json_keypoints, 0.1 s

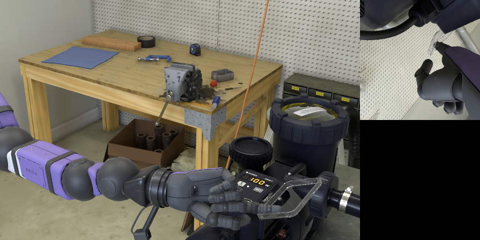R 856 -55 277, 88 -44 15, 46 88 -9, 0, tips 31 78 85, 27 144 88, 6 29 74, -8 26 68, -18 29 65. Camera 1126 -612 734, -51 75 -43, 82 57 1
{"arm": {"points": [750.2, -1.5, 259.1, 851.7, -63.5, 277.8, 860.9, -45.8, 276.0], "thumb": [31.4, 78.5, 84.5], "index": [26.9, 143.6, 87.7], "middle": [5.6, 28.8, 73.9], "ring": [-7.7, 26.2, 67.9], "little": [-18.4, 28.8, 64.8]}}

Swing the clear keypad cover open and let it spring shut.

{"arm": {"points": [752.1, -2.5, 245.4, 853.7, -64.5, 263.8, 862.9, -46.8, 261.9], "thumb": [31.3, 78.9, 84.0], "index": [28.1, 143.4, 88.1], "middle": [5.6, 29.1, 74.2], "ring": [-8.6, 26.4, 67.9], "little": [-17.0, 29.2, 64.9]}}
